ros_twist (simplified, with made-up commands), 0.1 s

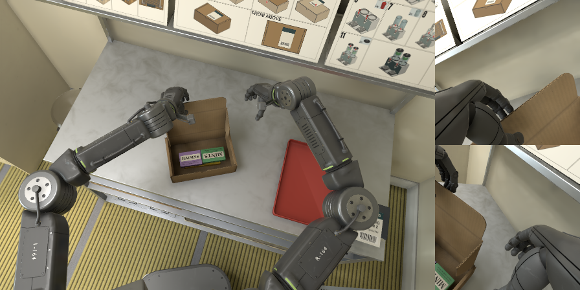R 606 -317 1010, -13 24 -96, 98 19 -9, 62, tips 13 2 104, 18 77 106, 3 77 106, -11 77 102, -23 77 91. L 646 -117 999, 15 -30 -94, -98 10 -19, 28, tips 13 -18 104, 18 -60 105, 3 -59 105, -11 -59 103, -23 -63 92. Base. Camera 158 -130 1829, 38 -7 -92, -13 -99 2

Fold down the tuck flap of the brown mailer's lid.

right_twist: {linear: {x: 0.000, y: 0.000, z: 0.000}, angular: {x: 0.00, y: 0.00, z: 0.00}}
right_gripper: {position: 0.062}
right_thumb: {thumb_x: 0.000, thumb_y: 0.000, thumb_z: 0.000}
right_index: {index_x: 0.000, index_y: 0.000, index_z: 0.000}
right_middle: {middle_x: 0.000, middle_y: 0.000, middle_z: 0.000}
right_ring: {ring_x: 0.000, ring_y: 0.000, ring_z: 0.000}
right_little: {little_x: 0.000, little_y: 0.000, little_z: 0.000}
left_twist: {linear: {x: 0.000, y: 0.000, z: 0.000}, angular: {x: 0.00, y: 0.00, z: 0.00}}
left_gripper: {position: 0.022}
left_thumb: {thumb_x: 0.001, thumb_y: -0.017, thumb_z: 0.000}
left_index: {index_x: 0.000, index_y: 0.011, index_z: 0.000}
left_middle: {middle_x: 0.000, middle_y: 0.014, middle_z: 0.000}
left_ring: {ring_x: 0.000, ring_y: 0.018, ring_z: 0.000}
left_little: {little_x: 0.000, little_y: 0.012, little_z: 0.000}
cmd_vel: {linear: {x: 0.000, y: 0.000}, angular: {z: 0.00}}
